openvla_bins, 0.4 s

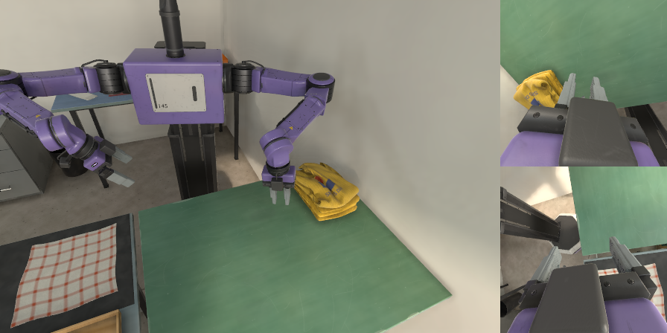R -379 11 796, 47 45 76, 36 69 -63, 94. L 99 105 832, 13 78 61, -96 -4 26, 30. Base. Camera 789, 4 -76 -64

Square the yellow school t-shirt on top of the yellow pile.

128 128 128 128 128 128 255 164 103 160 129 98 109 82 128 128 128
